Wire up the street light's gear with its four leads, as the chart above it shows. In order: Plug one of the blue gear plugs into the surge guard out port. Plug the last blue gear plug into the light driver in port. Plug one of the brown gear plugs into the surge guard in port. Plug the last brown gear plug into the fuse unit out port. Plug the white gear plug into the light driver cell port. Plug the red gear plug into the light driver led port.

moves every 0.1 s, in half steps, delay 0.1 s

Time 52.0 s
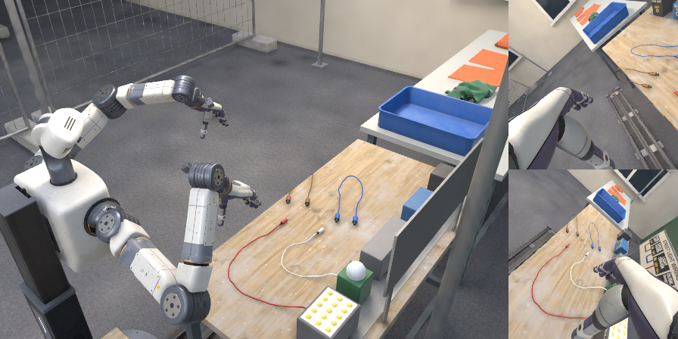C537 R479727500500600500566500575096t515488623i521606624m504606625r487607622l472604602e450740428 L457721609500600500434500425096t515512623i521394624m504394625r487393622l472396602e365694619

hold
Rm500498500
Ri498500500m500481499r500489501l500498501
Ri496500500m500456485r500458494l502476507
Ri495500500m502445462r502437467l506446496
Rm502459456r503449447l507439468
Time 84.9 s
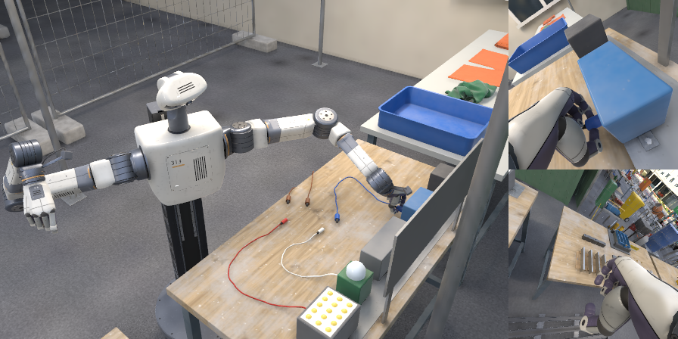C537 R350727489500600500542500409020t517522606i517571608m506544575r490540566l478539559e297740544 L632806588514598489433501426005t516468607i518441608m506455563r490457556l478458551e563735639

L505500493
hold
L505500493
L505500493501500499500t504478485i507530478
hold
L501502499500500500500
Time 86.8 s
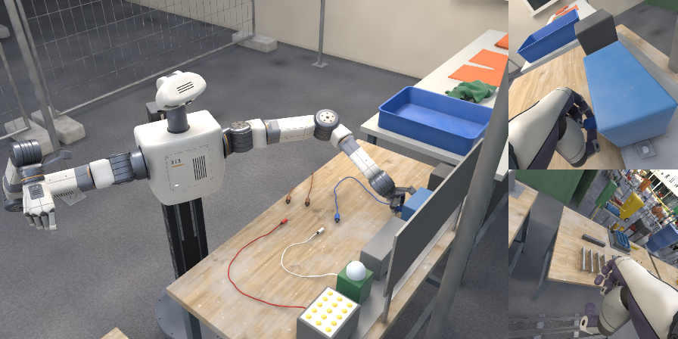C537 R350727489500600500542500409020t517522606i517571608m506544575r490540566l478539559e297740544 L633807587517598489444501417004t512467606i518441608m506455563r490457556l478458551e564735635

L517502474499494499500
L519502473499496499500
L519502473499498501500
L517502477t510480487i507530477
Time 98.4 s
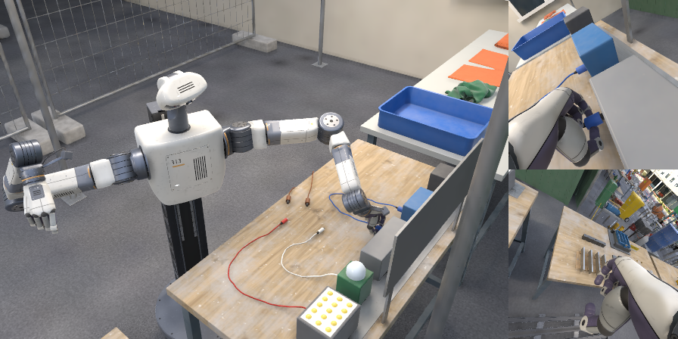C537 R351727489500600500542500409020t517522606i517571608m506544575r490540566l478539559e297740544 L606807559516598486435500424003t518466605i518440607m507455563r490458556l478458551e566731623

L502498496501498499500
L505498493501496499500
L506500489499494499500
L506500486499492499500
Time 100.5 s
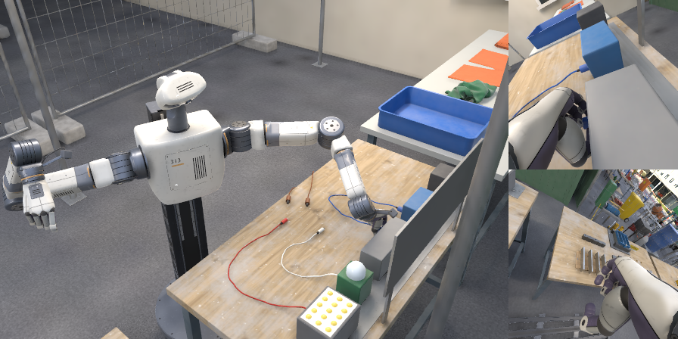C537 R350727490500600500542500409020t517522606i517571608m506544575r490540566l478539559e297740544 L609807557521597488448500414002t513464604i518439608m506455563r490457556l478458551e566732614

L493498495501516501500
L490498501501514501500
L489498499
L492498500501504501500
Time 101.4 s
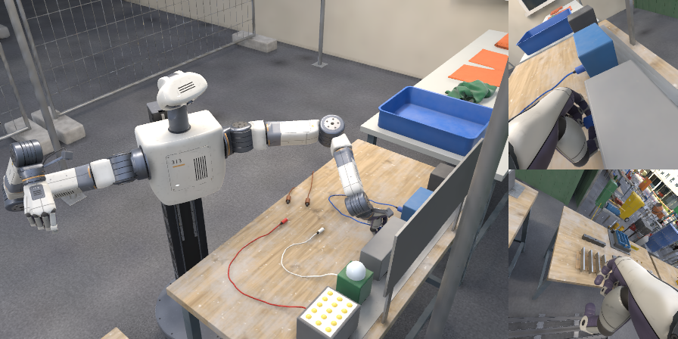C537 R351727489500600500542500409020t517522606i517571608m506544575r490540566l478539559e297740544 L608807557519597486440500420003t517465605i519439608m507455563r490457556l478458551e566731619

Lt500503501i499498499
Lt500505501i499497499
Lt499512501i498491498m500501505r500502504l500501504
Lt500510501i499491498m500502507r500501504l500501503
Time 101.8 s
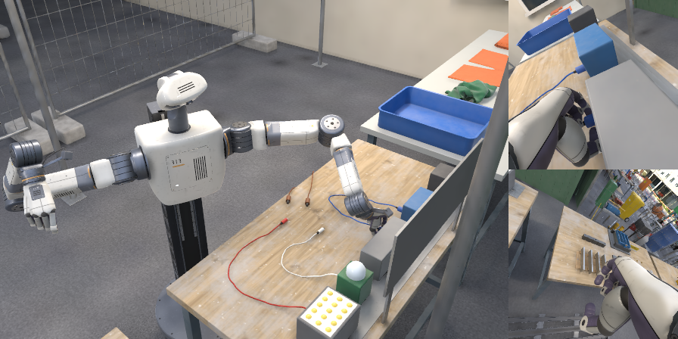C537 R351727489500600500542500409020t517522606i517571608m506544575r490540566l478539559e297740544 L607807557518597486440500420009t517469606i518434609m507455563r490457556l478459551e566731619

L497496500t500506501i499493499m500502507r500502507l501502506
L493482507t500501500i500499500m500500506l501500503
L485462513i500502501m500499504r500500504l500500503
L472442522m500499503r500500502l500500502
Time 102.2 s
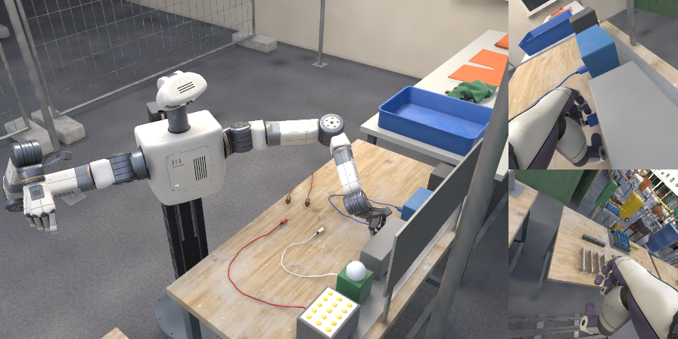C537 R351727489500600500542500409020t517522606i517571608m506544575r490540566l478539559e297740544 L606805557519597486440500420020t517477607i517426607m507458571r490460562l478460556e566731619

L459428526r500500502
L436422527500504500500
L415424525501506501500r500500502l501500501
L396434515501508501500
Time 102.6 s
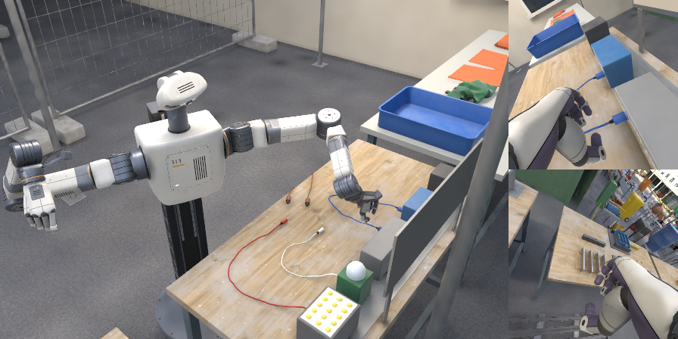C537 R351727489500600500542500409020t517522606i517571608m506544575r490540566l478539559e297740544 L596790563519597486439500421019t516477606i517429608m506457574r490460565l478460558e565730629

L384446504501510501500
L381458496501512501500l500501501e499480487
L380462492503512503500e500456470
L382464490503512503500e500436460
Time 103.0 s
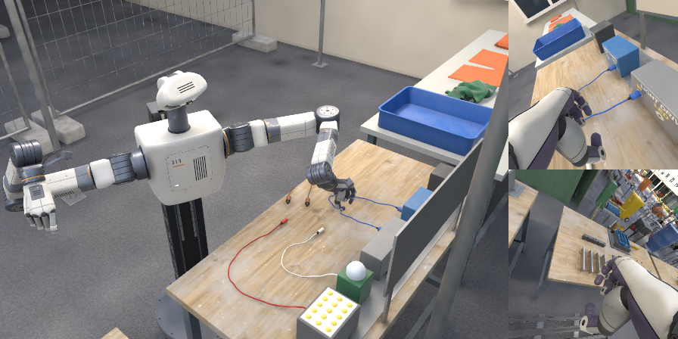C537 R351727489500600500542500409020t517522606i517571608m506544575r490540566l478539559e297740544 L573779564517597485433500426019t516477606i517429608m506457574r490460566l479461559e564728632

L379464493503512503500e496426450
L379464493503512503500e492426440
L383464492503512503500e490430434
L397470492501510501500
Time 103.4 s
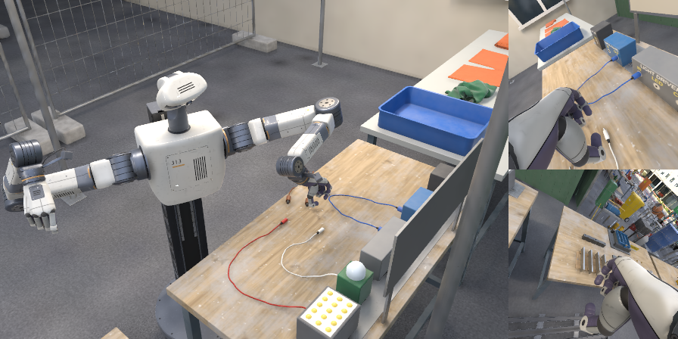C537 R351727489500600500542500409020t517522606i517571608m506544575r490540566l478539559e297740544 L549772562515598484427500432019t516477606i517429608m506457574r490460566l478461560e563715623

L414476493501508501500e482444438
L435482496501506504500e477444453
L453486496501504504500e479454468
L473494497
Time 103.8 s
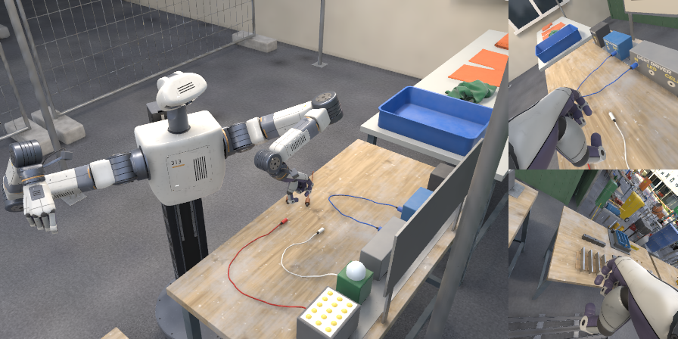C537 R351727488500600500542500409020t517522606i517571608m506544575r490540566l478539559e297740544 L533767561514598484423500436019t516477606i517429608m506457574r490460566l478461560e560703611

hold
L500500500
hold
L500500500500502500500
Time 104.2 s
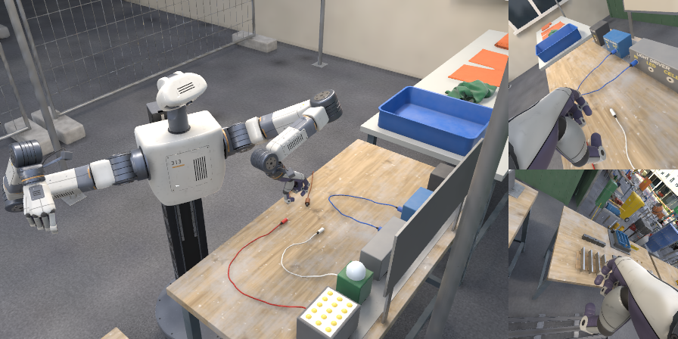C537 R351727489500600500542500409020t517522606i517571608m506544575r490540566l478539559e297740544 L531766561513598484423500436019t516477606i517429608m506457574r490460566l478461560e558700608

hold
hold
L500500500
hold
R500496500 L500496500
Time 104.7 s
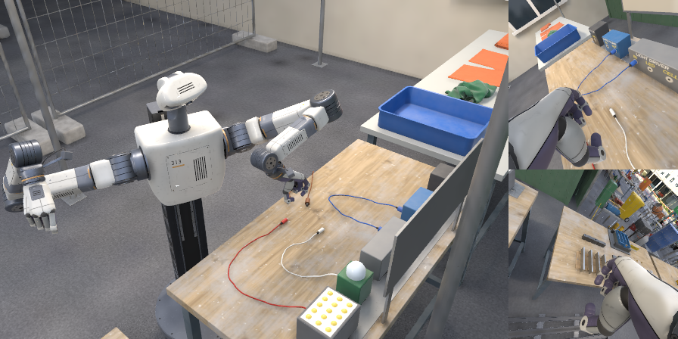C537 R351727489500600500542500409020t517522606i517571608m506544575r490540566l478539559e297740544 L531766561513598484422500437019t516477606i517429608m506457574r490460566l478461560e558700608

R500486500e500486500 L500486500e499484499
R500472500e499472501 L500472500e499470499
R500460500e499460501 L500460500e499458499
R499452501e500454497 L500452500e499456501
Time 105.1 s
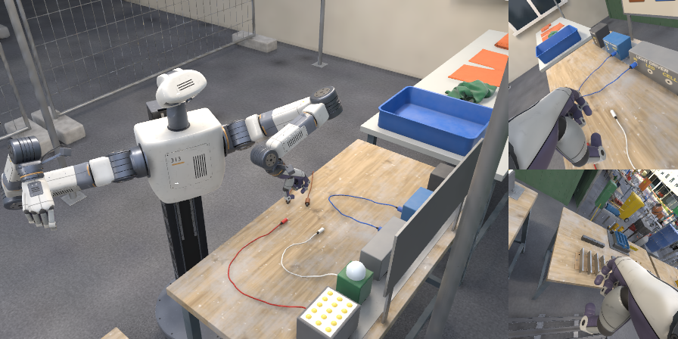C537 R351723488500600500542500409020t517522606i517571608m506544575r490540566l478539559e297737544 L531762561513598484423500437019t516477606i517429608m506457574r490460566l478461560e558697608

R500446500e502452493 L500446500e500454503
R500450500e502452496 L500450500e500454503
R500454500e500454497 L500454500e500454500
R500456500e500456500 L500456500e499454499
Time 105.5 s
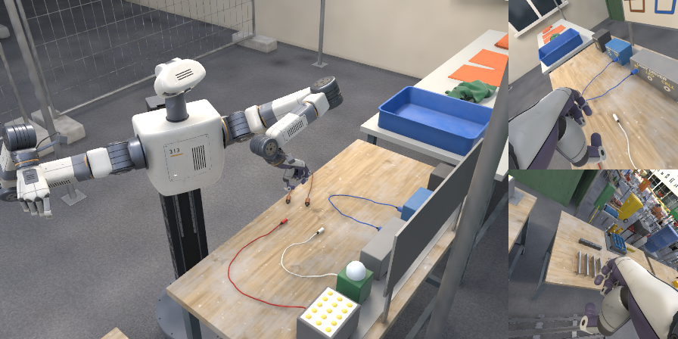C537 R351713489500600500542500409020t517522606i517571608m506544575r490540566l478539559e298728543 L531752561513598484422500437019t516477606i517429608m506457574r490460566l478461560e558688609

R500454500e500454500 L500456500e500454500
R500456500e500454500 L500456500e500456500
R500456500e500456500 L500454500e500456500
R500454500e500456500 L500454500e500456500
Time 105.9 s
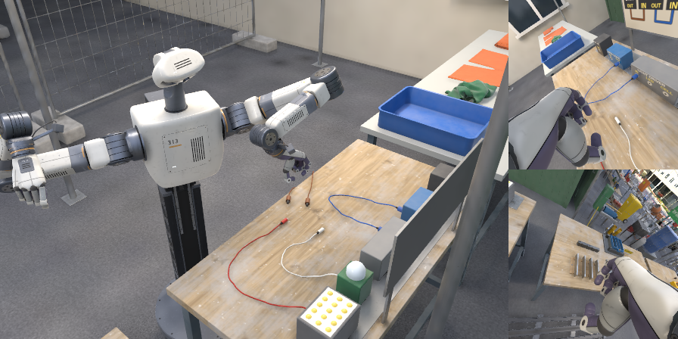C537 R350703489500600500542500409020t517522606i517571608m506544575r490540566l478539559e298718543 L531743561513598484422500437019t516477606i517429608m506457574r490460566l478461560e558679609

R500456500e500456500 L500456500e500456500
R500458500e500456500 L500458500e500456500
R500460500e500458503 L500460500e500458497
R500456500e499456501 L500456500e500456497
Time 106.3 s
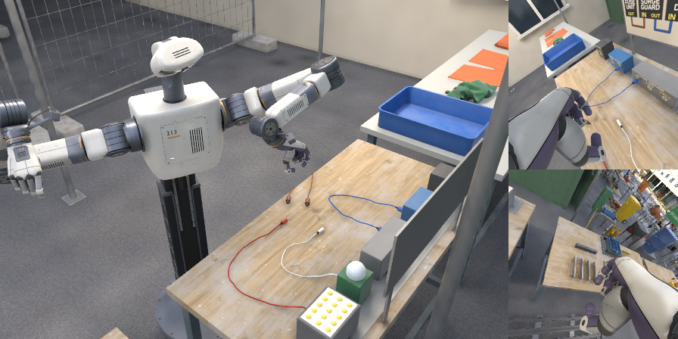C537 R350696489500600500542500409020t517522606i517571608m506544575r490540566l478539559e298709543 L531735561513598484423500437019t516477606i517429608m506457574r490460566l478461560e558670609

R500454500e500454500 L500454500e500454500
R500454500e500454500 L500454500e500454500
R500462500e498458507 L500462500e500456497
R500474500e498466510 L500474500e500464494
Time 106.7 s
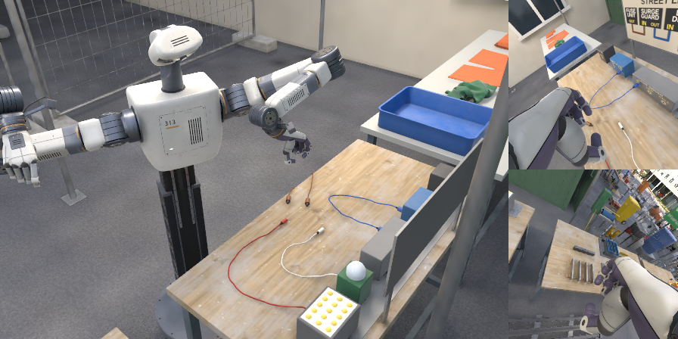C537 R350686489500600500542500409020t517522606i517571608m506544575r490540566l478539559e298700543 L531726561513598484422500437019t516477606i517429608m506457574r490460566l478461560e558660609

R500488500e498482507 L500488500
R500496500 L500496500
hold
hold
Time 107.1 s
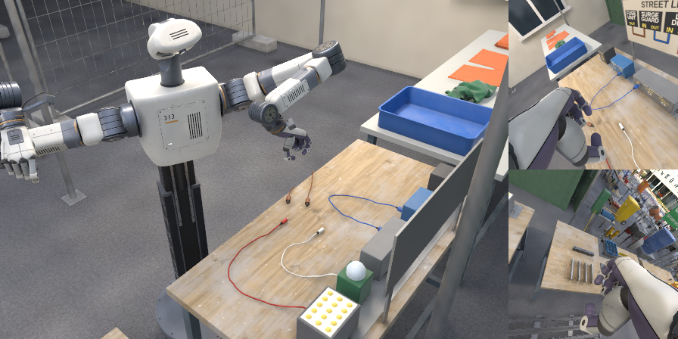C537 R350683489500600500542500409020t517522606i517571608m506544575r490540566l478539559e297696544 L530723561513598484422500437019t516477606i517429608m506457574r490460566l478461560e558656608

hold
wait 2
B499504498
B496509495
B493515491
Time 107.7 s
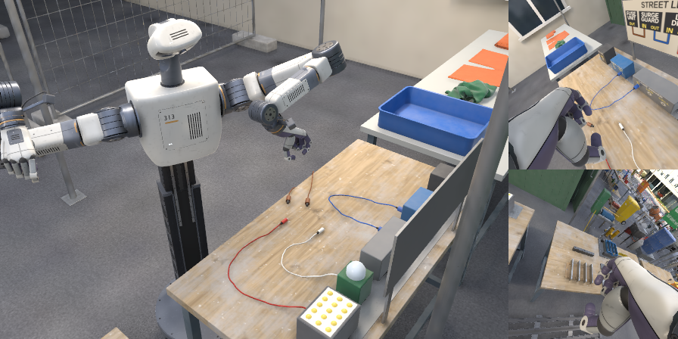C537 R351683489500600500542500409020t517522606i517571608m506544575r490540566l478539559e298696544 L531722561513598484422500437019t516477606i517429608m506457574r490460566l478461560e559656608

B491521488
B488527485
B484532481
B482537478
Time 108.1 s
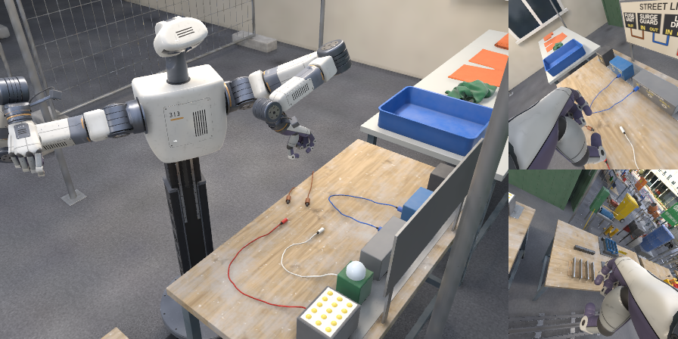C537 R352683497500600500539500408020t517522606i517571608m506544575r490540566l478539559e301696555 L535722564512598484420500439019t516477606i517429608m506457574r490460566l478461560e564656610

B480542475
B476546473
B472550471
B469554468
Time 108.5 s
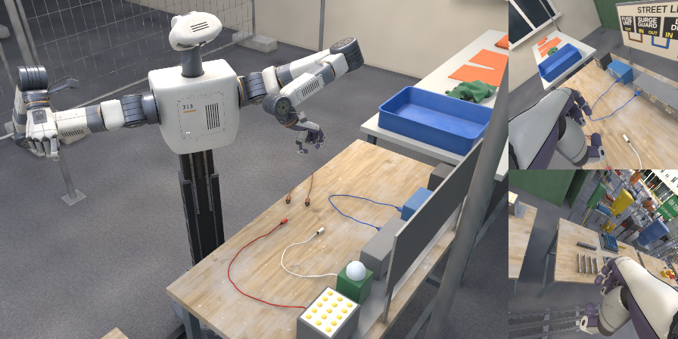C537 R357683517500600500532500405020t517522606i517571608m506544575r490540566l478539559e310696578 L543722570511598483417500445019t516477606i517429608m506457574r490460566l478461560e576656615

B467557466
B463559464
B460560463
B457561462
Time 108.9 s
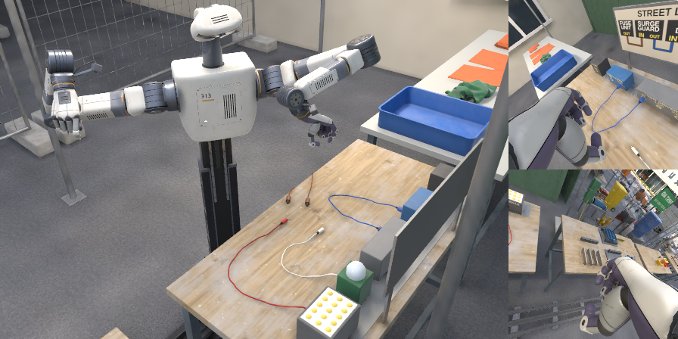C537 R364683545500600500523500403020t517522606i517571608m506544575r490540566l478539559e323696610 L555722581509598482412500453019t516477606i517429608m506457574r490460566l478461560e592656622

B455561461
B452561461
B450560461
B449558461
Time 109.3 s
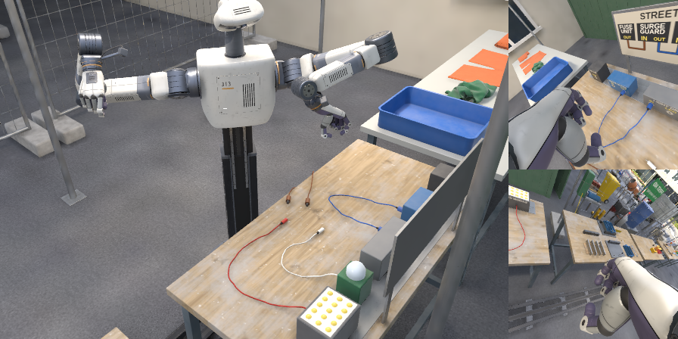C537 R374683579500600500512500401020t517522606i517571608m506544575r490540566l478539559e340696649 L568722594507598481407500463019t516477606i517429608m506457574r490460566l478461560e608656631

B447557460
B447554461
B447551463
B448547464
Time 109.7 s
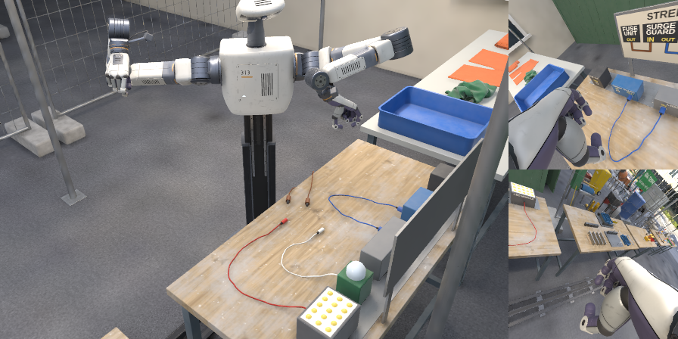C537 R386683615500600500501500400020t517522606i517571608m506544575r490540566l478539559e359696687 L579722608505598480404500474019t516477606i517429608m506457574r490460566l478461560e624656640

B450543466
B451540468
B453536470
B457532472
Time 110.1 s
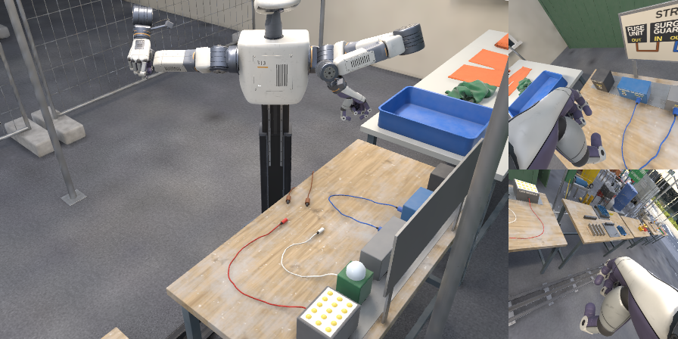C537 R397683648500600500491500400020t517522606i517571608m506544575r490540566l478539559e378696722 L589722622503598480401500483019t516477606i517429608m506457574r490460566l478461560e636656649

B460528474
B464524477
B469521480
B474517484
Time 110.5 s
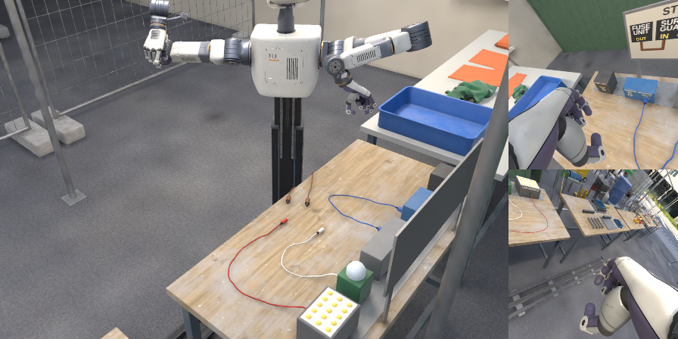C537 R406683673500600500484500401020t517522606i517571608m506544575r490540566l478539559e392696748 L595722632502598480400500491019t516477606i517429608m506457574r490460566l478461560e645656656

B479512487
B484509490
B489507493
hold
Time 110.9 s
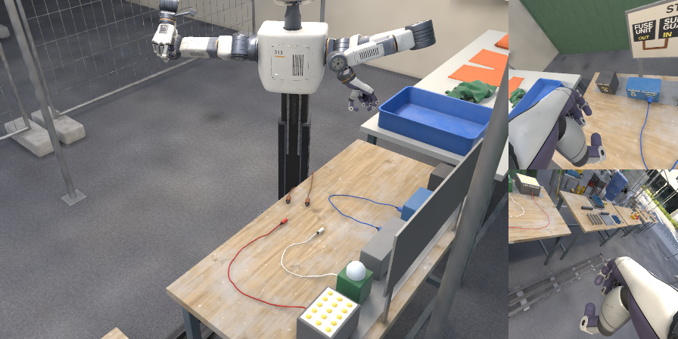C537 R411683686500600500480500402020t517522606i517571608m506544575r490540566l478539559e400696762 L599722638501598480400500495019t516477606i517429608m506457574r490460566l478461560e649656659

hold
hold
hold
hold
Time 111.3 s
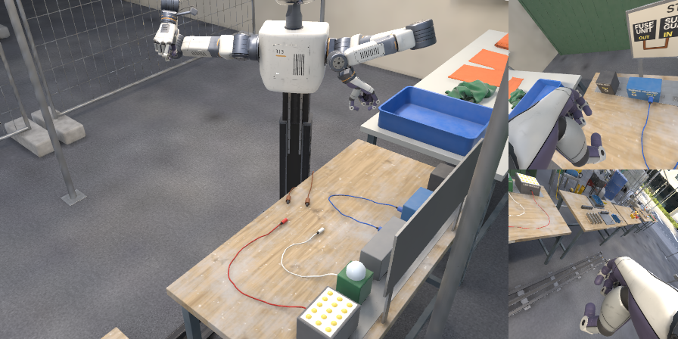C537 R412683688500600500479500402020t517522606i517571608m506544575r490540566l478539559e402696764 L599722638501598480400500495019t516477606i517429608m506457574r490460566l478461560e649656660

hold
hold
hold
hold
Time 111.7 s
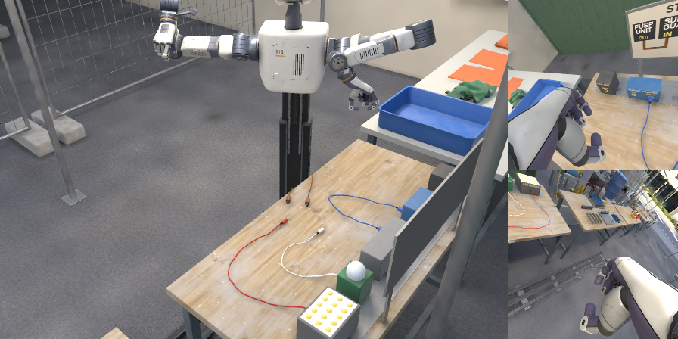C537 R411683688500600500479500402020t517522606i517571608m506544575r490540566l478539559e401696764 L599722638501598480400500495019t516477606i517429608m506457574r490460566l478461560e649656660

hold
hold
E505500
E526500
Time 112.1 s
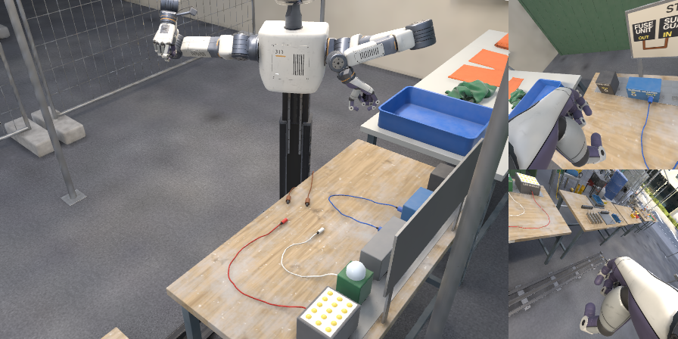C537 R411683687500600500479500402020t517522606i517571608m506544575r490540566l478539559e402696764 L599722638501598480400500495019t516477606i517429608m506457574r490460566l478461560e649656660

E558500
E591500
E611500
E613500
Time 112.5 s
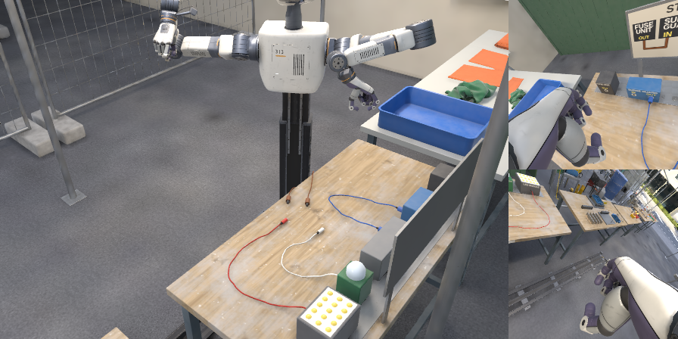C537 R411683687500600500479500402020t517522606i517571608m506544575r490540566l478539559e402696764 L599722638501598480400500495019t516477606i517429608m506457574r490460566l478461560e649656660

E595500
E562500
hold
hold
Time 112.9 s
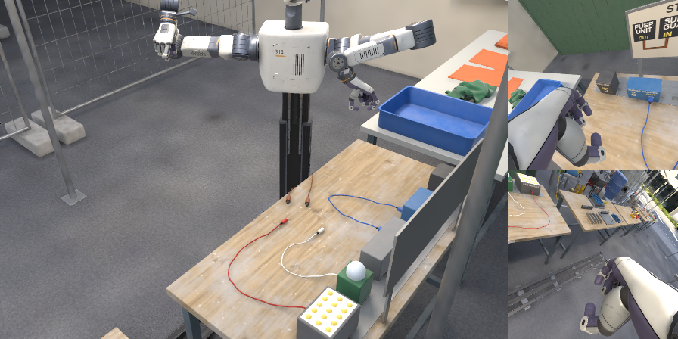C537 R411683688500600500479500402020t517522606i517571608m506544575r490540566l478539559e402696764 L599722638501598480400500495019t516477606i517429608m506457574r490460566l478461560e649656660

hold
hold
hold
hold
L485516498500502500500
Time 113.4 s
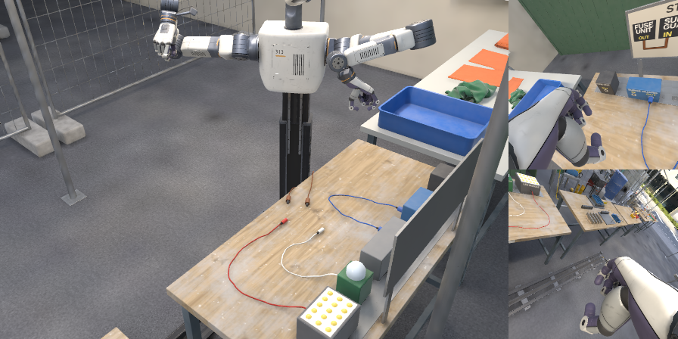C537 R411683687500600500479500402020t517522606i517571608m506544575r490540566l478539559e402696764 L599722638501598480400500495019t516477606i517429608m506457574r490460566l478461560e649656660

L469534495
L451554490500504500500
L438568488500506500500
L426582486501508499500
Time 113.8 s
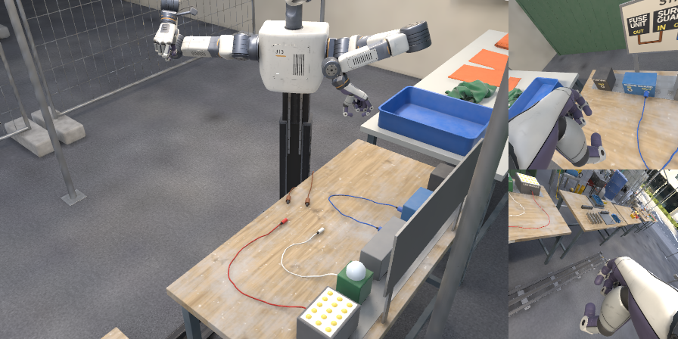C537 R411683688500600500479500402020t517522606i517571608m506544575r490540566l478539559e402696764 L592730637500598480400500497019t516477606i517429608m506457574r490460566l478461560e643656653

L417592485503508500500e390528421
L412598485501508501500e382540428
L410598486501508501500
L410600486501508501500
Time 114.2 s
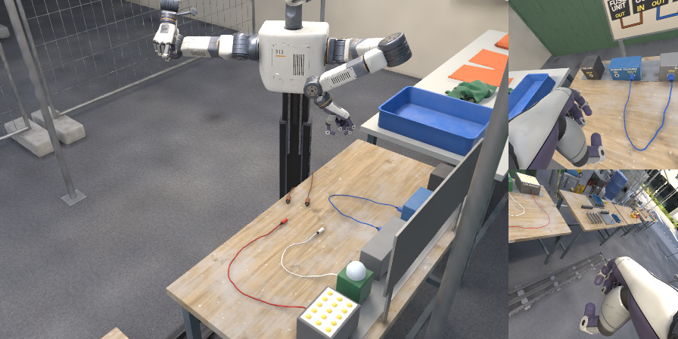C537 R411683687500600500479500402020t517522606i517571608m506544575r490540566l478539559e402696764 L575749634500598481400501503019t516477606i517429608m506457574r490460566l478461560e621661638

L410598483501508501500
L410600483500510503500
L412598485499510501500
L410600486500510500500e410596489
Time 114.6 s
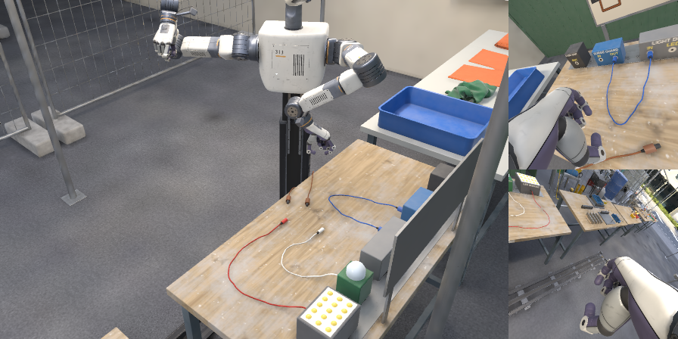C537 R411683687500600500479500402020t517522606i517571608m506544575r490540566l478539559e401696763 L557770631498598481400500509019t516477606i517429608m506457574r490460566l478461560e599676629

Re500502497 L412598485501508501500e421600498
L414596485501508501500e429596507
L419590484500508500500e434596516
L430578487500508500500e445584519
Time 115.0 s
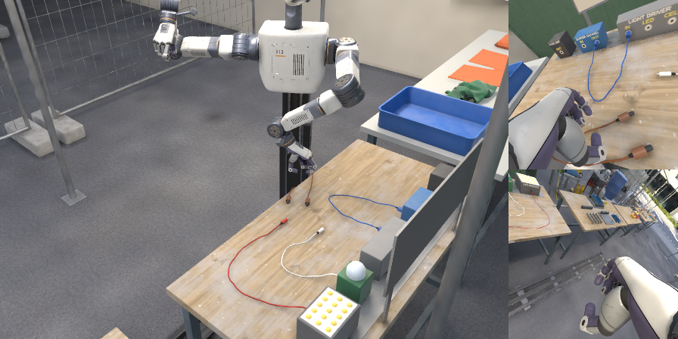C537 R411683687500600500479500402020t517522606i517571608m506544575r490540566l478539559e401696763 L539789628498598482401500514019t516477606i517429608m506457574r490460566l478461560e581695628

L443564490
L458546492500504503500
L472532496
L486516496499502501500
